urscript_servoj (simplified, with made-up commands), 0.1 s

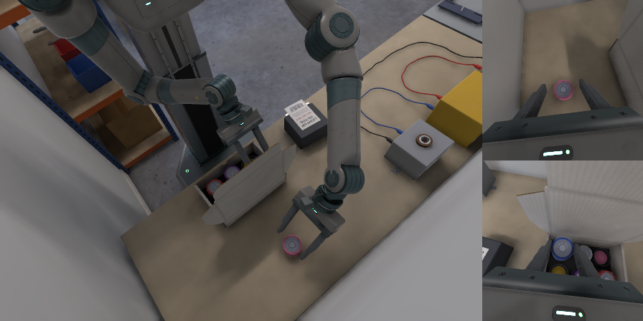R joints -12 -6 -32 119 -28 -79 24, 452 -24 115, 59 0 -81, 0 -100 0, 56. L joints 59 3 -91 41 108 -45 -70, 687 -103 68, 0 -59 -81, -100 0 0, 84. Torso joints 915. Base. Camera 818 -243 908, -45 19 -87, 60 79 -14
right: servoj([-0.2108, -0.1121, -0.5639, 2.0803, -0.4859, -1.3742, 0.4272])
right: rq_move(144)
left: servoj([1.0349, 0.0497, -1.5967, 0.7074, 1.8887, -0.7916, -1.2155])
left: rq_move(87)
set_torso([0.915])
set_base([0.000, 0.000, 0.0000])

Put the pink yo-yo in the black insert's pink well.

right: servoj([-0.2107, -0.1085, -0.5607, 2.0711, -0.4826, -1.3635, 0.4312])
right: rq_move(157)
left: servoj([1.0294, 0.0452, -1.5941, 0.6963, 1.8892, -0.7904, -1.2243])
